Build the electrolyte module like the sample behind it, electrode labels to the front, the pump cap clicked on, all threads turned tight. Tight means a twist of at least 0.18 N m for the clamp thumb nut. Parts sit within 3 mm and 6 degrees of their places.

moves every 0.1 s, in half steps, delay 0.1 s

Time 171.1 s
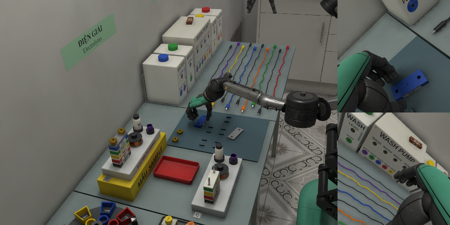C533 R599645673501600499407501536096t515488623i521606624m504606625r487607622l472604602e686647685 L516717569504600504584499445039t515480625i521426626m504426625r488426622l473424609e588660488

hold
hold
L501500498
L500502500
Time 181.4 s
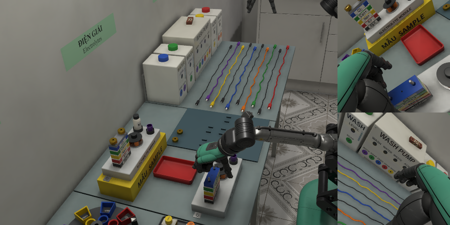C533 R599645673501600499407501536096t515488623i521606624m504606625r487607622l472604602e686647685 L516694461502600506590500457067t515510624i515399625m506456574r490460569l479461562e617663450

L521508552499504502500t500485499i500511500
L532512579499506502500t500489494
L541516599499510502500t500490487i500503498
L546518614499510502500t501490484i500505490
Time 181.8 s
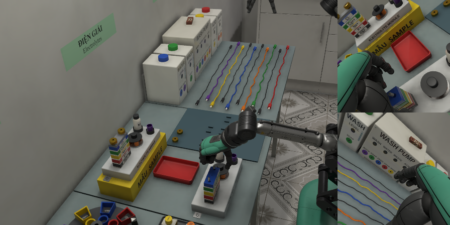C533 R599645673501600499407501536096t515488623i521606624m504606625r487607622l472604602e686647685 L521696473502600505589501454045t515493621i515410626m506456574r490460566l478461560e621665448

L548522621497510500500t501490488i501511483
L548522624497512500500i501510484
L548530621500512500500i501509491
L548538619500510500500t500497499i500503497
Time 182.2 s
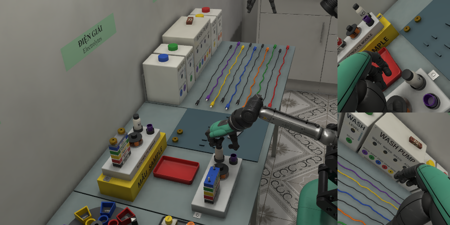C533 R599645673501600499407501536096t515488623i521606624m504606625r487607622l472604602e686647685 L530700498501600503585500447028t516482607i516422609m506456574r490460566l478461560e624666446

L546548614499510502500i500503499
L545554613499510502500t500497499i500503499r500500499
Re501500498 L546558612499510502500t501500500i500501500r499500500e467494519
L544556610500510500500t500498499i500503499r500500499e459490526
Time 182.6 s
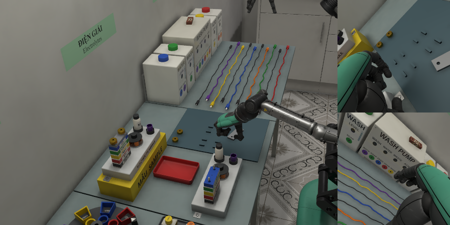C533 R599645673501600499407501536096t515488623i521606624m504606625r487607622l472604602e686647685 L539711522501600501581500442023t516479606i517427607m506456574r490460566l478461559e620667448

L541550602499510502500t500494499i501507498m500500497r500500497l501500498e457490531
L536548590497508500500t500501500i500499500m500501500r500500501l501500500
L529536570500506500500t500502501r500500501
L520524550502504501500m500500502
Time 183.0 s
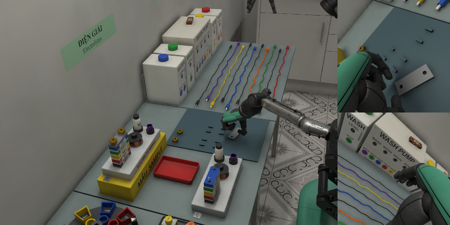C533 R599645673501600499407501536096t515488623i521606624m504606625r487607622l472604602e686647685 L548722544501600500577499436021t516478606i517428607m506457574r490460566l479461559e610665456

L512514529i500499501
L505506512500502500500
hold
hold
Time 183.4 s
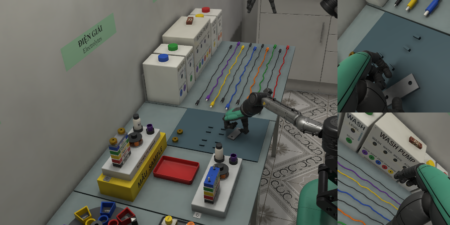C533 R599645673501600499407501536096t515488623i521606624m504606625r487607622l472604602e686647685 L549724548500600500576500435023t516479606i517427608m506456575r490460566l479461559e608665457

hold
hold
L498498499
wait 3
L501512498
L501524498
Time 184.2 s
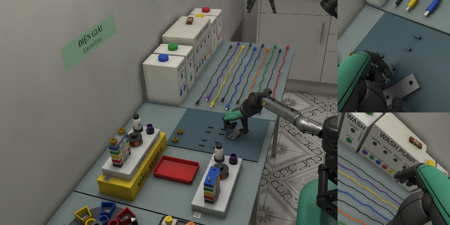C533 R599645673501600499407501536096t515488623i521606624m504606625r487607622l472604602e686647685 L549724548500600500576500435023t516479606i517427608m506456575r490460566l479461559e608665457

L501530498
L500526500
hold
L500504500
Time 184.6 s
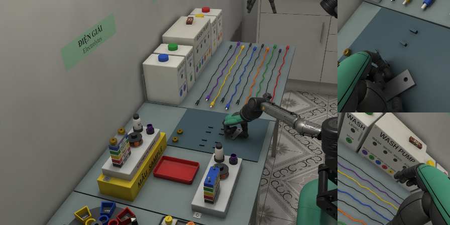C533 R599645673501600499407501536096t515488623i521606624m504606625r487607622l472604602e686647685 L549729547500600500576500435023t516479606i517427608m506456575r490460566l479461559e608666458

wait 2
Lt501495500i501505500
hold
Li500505500
Lt500498500i500505500
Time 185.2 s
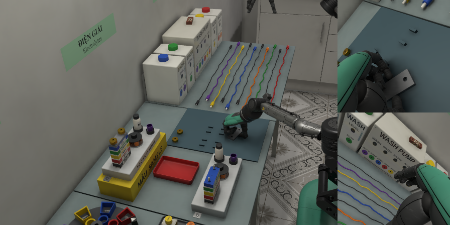C533 R599645673501600499407501536096t515488623i521606624m504606625r487607622l472604602e686647685 L549730547500600500576500435017t517476607i518431608m506456575r490460566l479461559e608666458

Li500501500
Lt499501499i500502499m500500499
Lt500497498i501505497m500500497r500500497l500500498
Lt500494498i501507497
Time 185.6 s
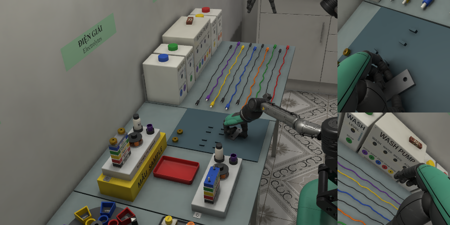C533 R599645673501600499407501536096t515488623i521606624m504606625r487607622l472604602e686647685 L549730547500600500576500435016t517476606i517433608m506456574r490460566l479461559e608666458

L500488497m500500497r500500497l501500497
L498470490t501493498i501508498m500500497r500500497
L490450472500496500500m500500497r500500497l501500498
L479438448500494500500t501492497m500500497r500500497l500500498
